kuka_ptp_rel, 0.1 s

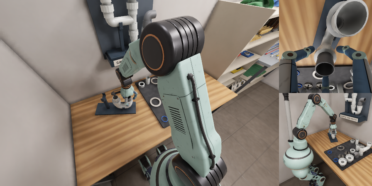R joints -6 23 108 -2 41 42, 447 51 117, 0 0 -100, 82 -57 0, 67, tips 0 -41 146, 36 21 147, -36 21 146. Torso joints 246. Base. Camera 42 174 708, 56 -30 -78, -47 -88 0

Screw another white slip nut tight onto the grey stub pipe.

PTP_REL {A1 -0.03, A2 -0.03, A3 0.05, A4 -0.06, A5 -0.04, A6 -0.29}
GRIP(66.8)
